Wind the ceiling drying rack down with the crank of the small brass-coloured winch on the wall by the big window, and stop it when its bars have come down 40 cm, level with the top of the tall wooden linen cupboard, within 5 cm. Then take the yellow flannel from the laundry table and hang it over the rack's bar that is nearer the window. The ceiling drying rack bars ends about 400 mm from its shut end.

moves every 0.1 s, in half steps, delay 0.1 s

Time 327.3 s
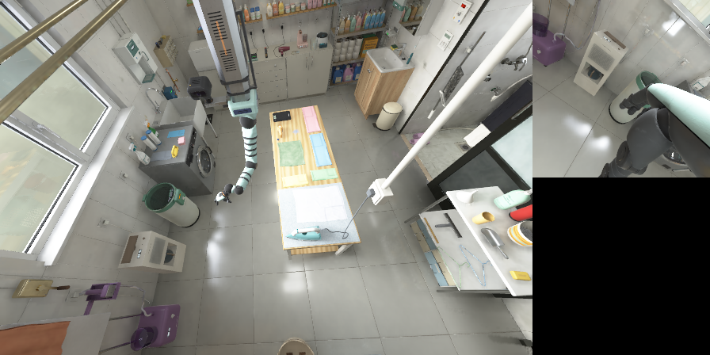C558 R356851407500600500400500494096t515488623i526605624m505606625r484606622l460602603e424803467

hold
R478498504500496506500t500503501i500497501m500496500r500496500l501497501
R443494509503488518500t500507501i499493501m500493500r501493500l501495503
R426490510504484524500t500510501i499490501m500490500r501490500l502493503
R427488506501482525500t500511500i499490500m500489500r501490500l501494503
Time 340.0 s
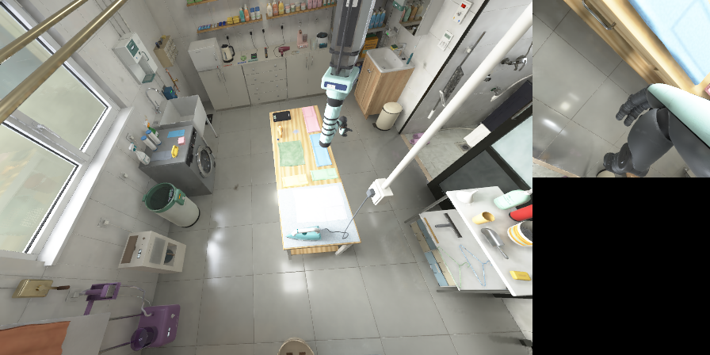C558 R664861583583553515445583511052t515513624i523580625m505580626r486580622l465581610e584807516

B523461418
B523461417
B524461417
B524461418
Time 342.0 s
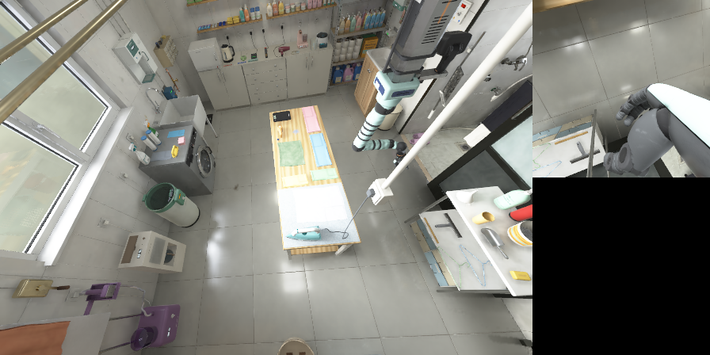C558 R743861469560553441478583552052t515513624i523580625m505580626r486580622l465581610e643807497

B503497493
B502498496
B507497493
B516494485
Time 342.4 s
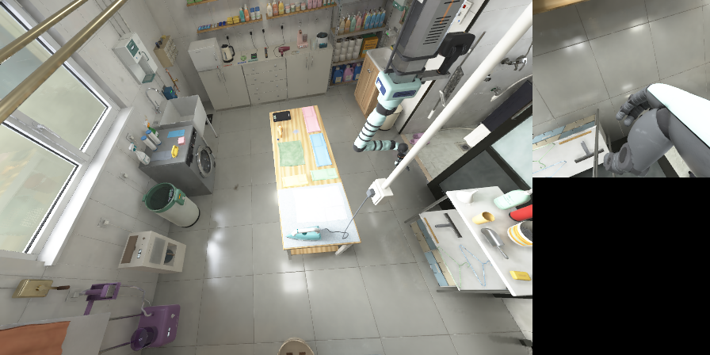C558 R744862466559553439479583552052t515513624i523580625m505580626r486580622l465581610e644807496

B526490476
B534485468
B540482461
B546479455
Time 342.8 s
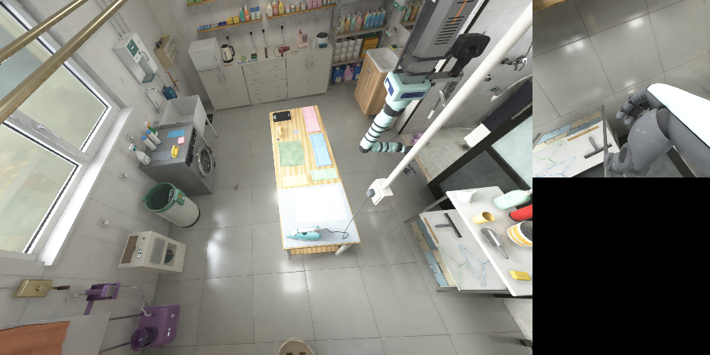C558 R757862449552553433485583554052t515513624i523580625m505580626r486580622l465581610e659807491

B551477450
B555475446
B558473443
B560472441
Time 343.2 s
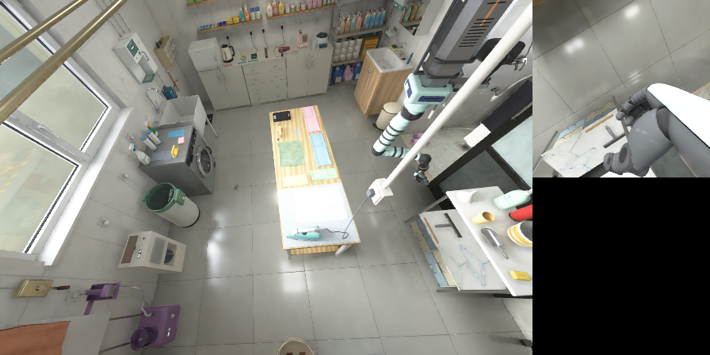C558 R770862426541553426493583556052t515513624i523580625m505580626r486580622l465581610e682807480

B562471440
B561472440
B559472442
B556474445
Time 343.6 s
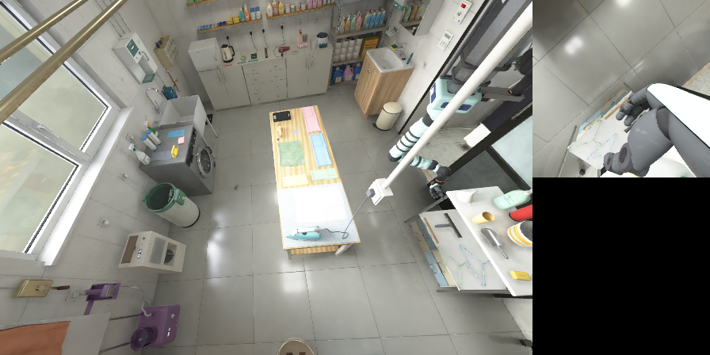C558 R782861393527553420503583556052t515513624i523580625m505580626r486580622l465581610e705807463

B553476448
B548478453
B542481459
B535484465
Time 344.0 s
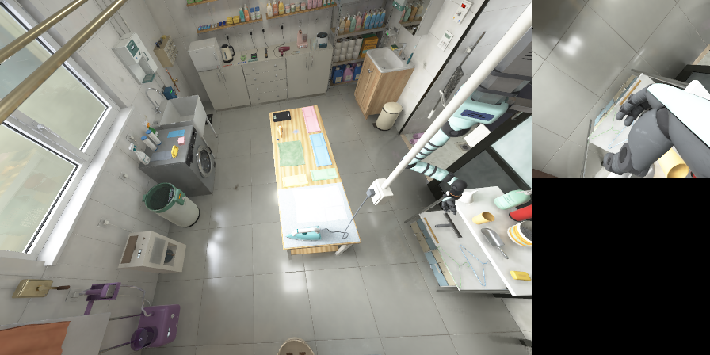C558 R787861365515553417512583555052t515513624i523580625m505580626r486580622l465581610e721807446

B528488473
B520492481
B512496489
hold
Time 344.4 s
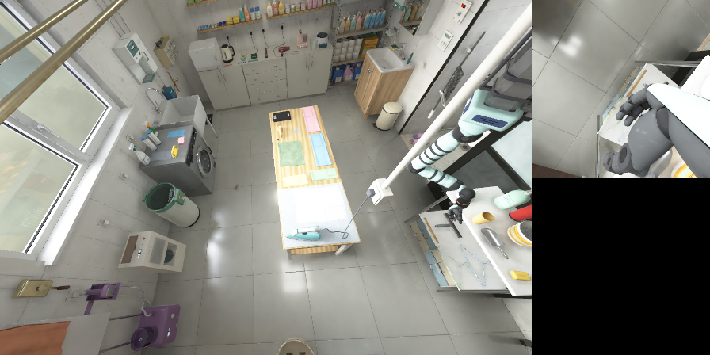C558 R788861353509553416515583554052t515513624i523580625m505580626r486580622l465581610e727807438

hold
hold
hold
hold
B502500500
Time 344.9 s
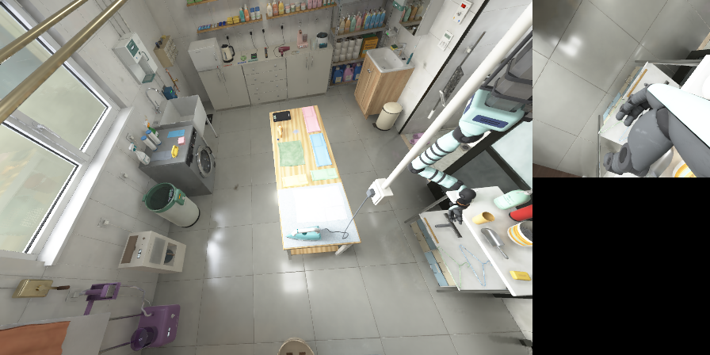C558 R788862354509553416515583554052t515513624i523580625m505580626r486580622l465581610e727807438

B511497499
B526494498
B540491497
B548489497
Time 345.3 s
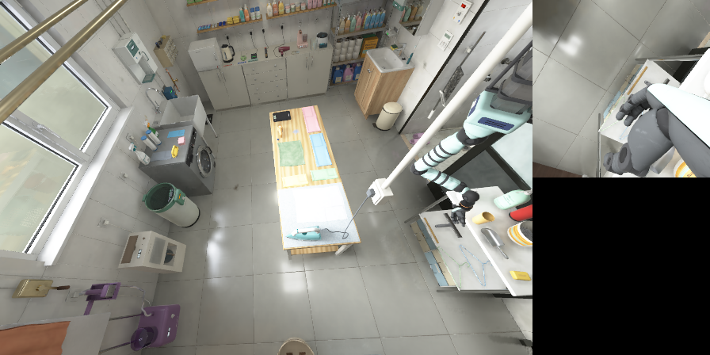C558 R794862346509553416515583554052t515513624i523580625m505580626r486580622l465581610e734807431

B551488497
B547489497
B538491497
B524495498
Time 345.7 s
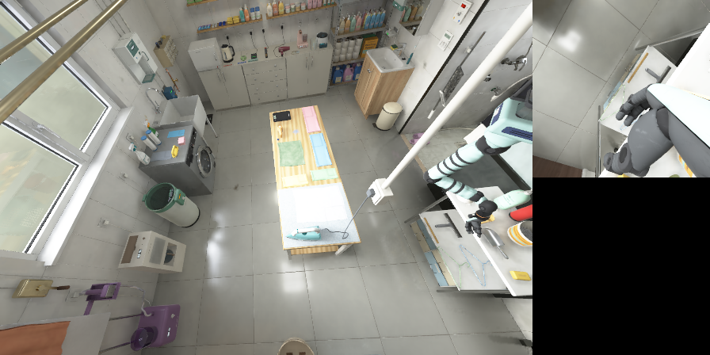C558 R807861328508553416516583554052t515513624i523580625m505580626r486580622l465581610e747807414

B509498499
hold
hold
hold
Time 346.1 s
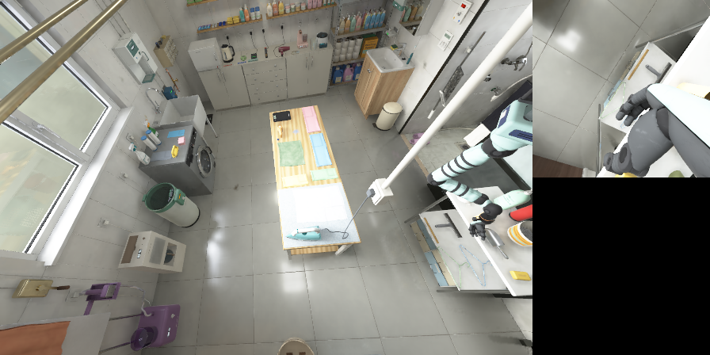C558 R808862327508553416516583554052t515513624i523580625m505580626r486580622l465581610e749807412

hold
hold
R500502500
R500510500e500510500
R500520500e500522500
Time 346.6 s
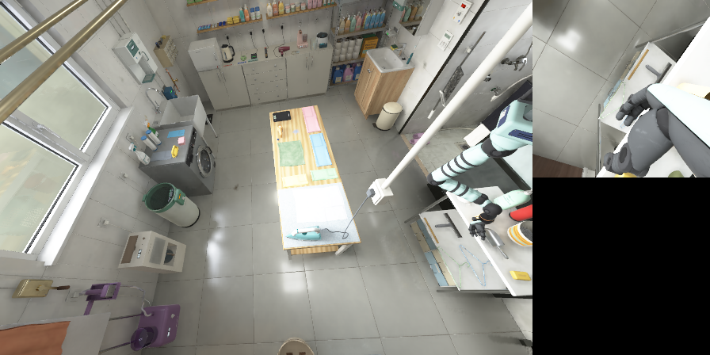C558 R808863327508553416516583554052t515513624i523580625m505580626r486580622l465581610e749808413

R500528500e500532500
R500536500e500538500
R500546500e499540502
R500554500e499540502
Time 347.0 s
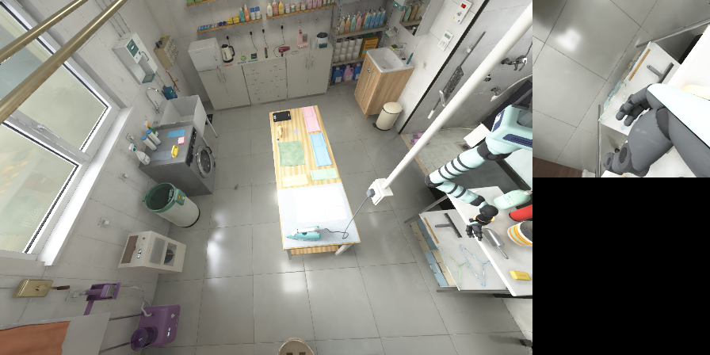C558 R808871327508553416516583554052t515513624i523580625m505580626r486580622l465581610e749816413

R500548500e499540502
R498542499e499540502
R500538500e500540500
R500538500e500540500
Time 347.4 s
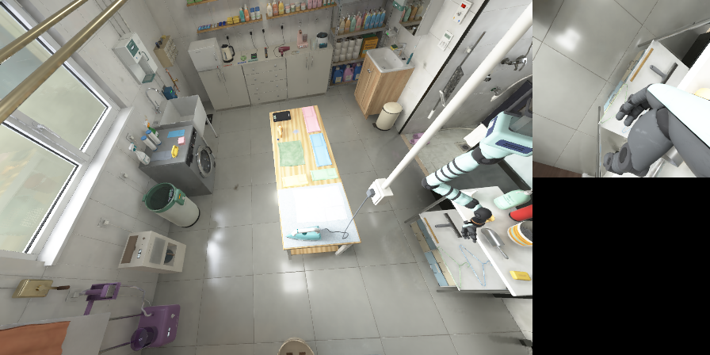C558 R808881327508553416516583554052t515513624i523580625m505580626r486580622l465581610e749825413

R500540500e500540500
R500540500e500540500
R500540500e500540500
R500538500e500540500
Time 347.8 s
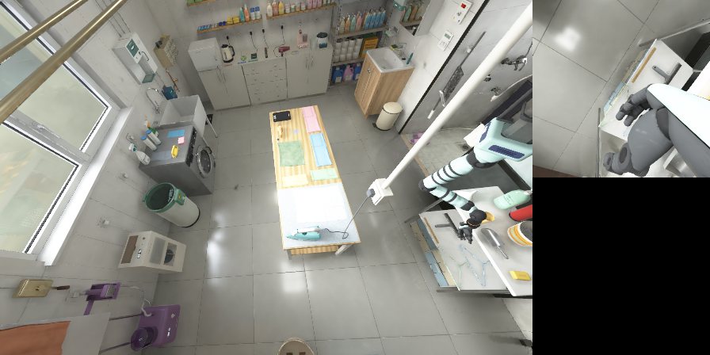C558 R808890327508553416516583554052t515513624i523580625m505580626r486580622l465581610e749834413

R500540500e500540500
R500538500e500540500
R500540500e500540500
R500542500e500540500
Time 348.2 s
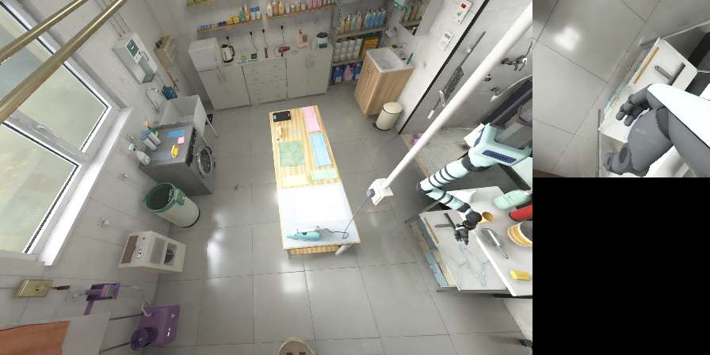C558 R808899327508553416516583554052t515513624i523580625m505580626r486580622l465581610e749843413

R500542500e500540500
R500538500e500540500
R500536500e500540500
R500538500e500540500
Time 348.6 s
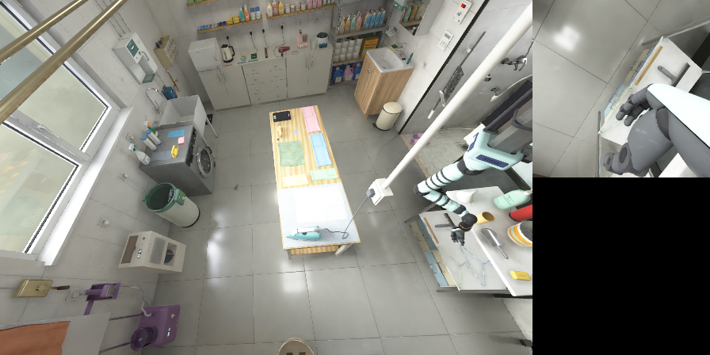C558 R808908327508553416516583554052t515513624i523580625m505580626r486580622l465581610e749852413

R500540500e500540500
R500540500e500540500
R500538500e500540500
R500534500e500540500
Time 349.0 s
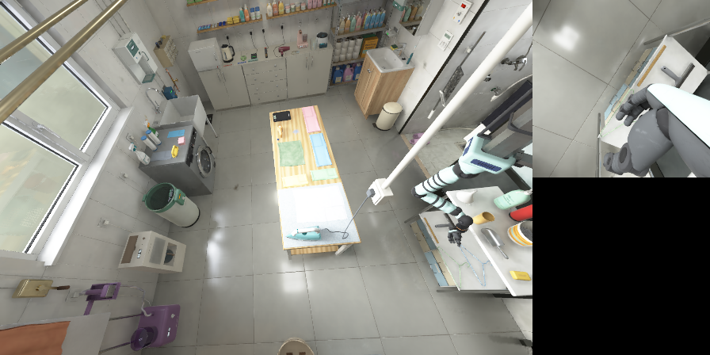C558 R808917327508553416516583554052t515513624i523580625m505580626r486580622l465581610e749861413

R500528500e501540498
R500518500e501526498
Re501510498
hold
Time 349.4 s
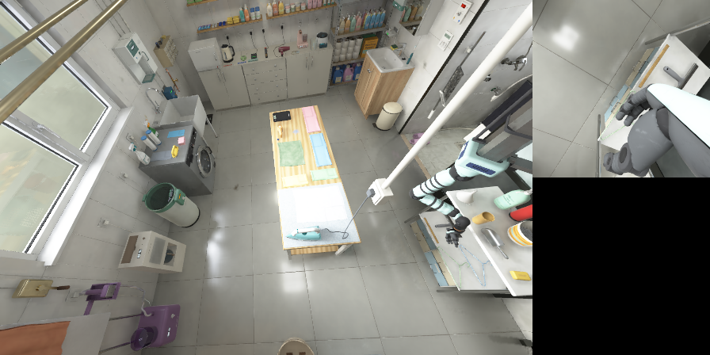C558 R808920327508553416516583554052t515513624i523580625m505580626r486580622l465581610e749866412

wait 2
R500502500
R500506500
R500514500e500512500
R500522500e500526500
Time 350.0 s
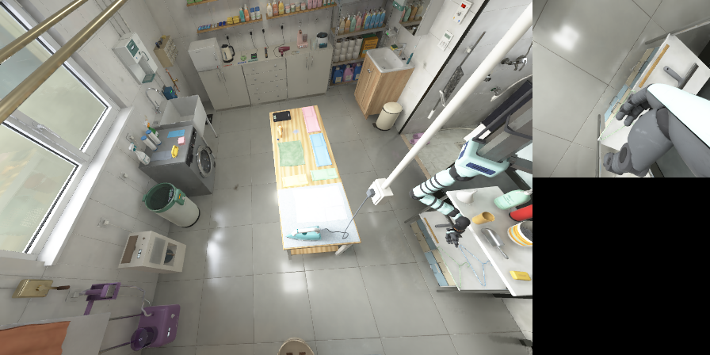C558 R808921327508553416516583554052t515513624i523580625m505580626r486580622l465581610e749867413

R500532500e500536500
R500540500e500540500
R500548500e499542502
R500552500e499540502
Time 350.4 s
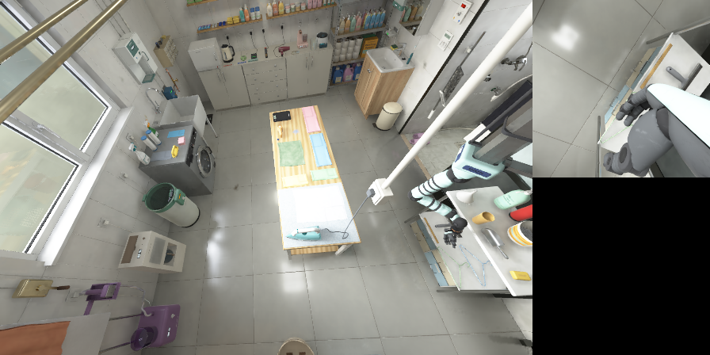C558 R808931327508553416516583554052t515513624i523580625m505580626r486580622l465581610e749876413

R498546499e499540502
R498542499e499540502
R500542500e500540500
R499540502e500540500
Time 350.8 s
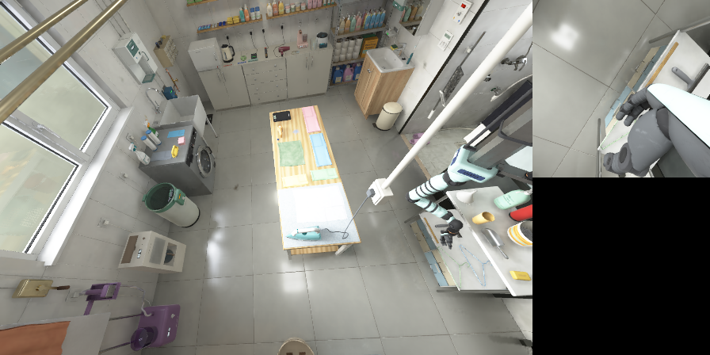C558 R808940327508553416516583554052t515513624i523580625m505580626r486580622l465581610e749885413

R500540500e500540500
R500538500e500540500
R500540500e500540500
R502538501e500540500
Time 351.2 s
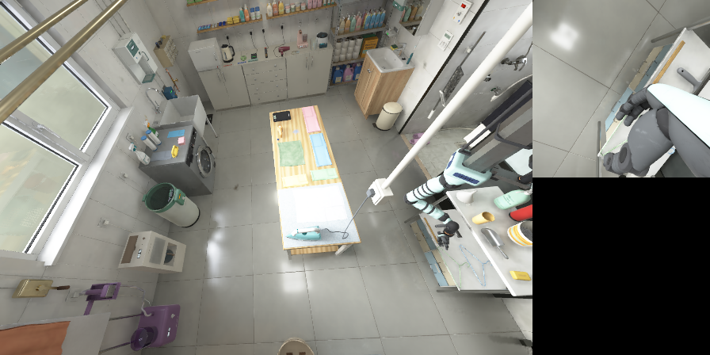C558 R808950327508553416516583554052t515513624i523580625m505580626r486580622l465581610e749894413

R500540500e500540500
R500538500e500540500
R500540500e500540500
R500542500e500540500
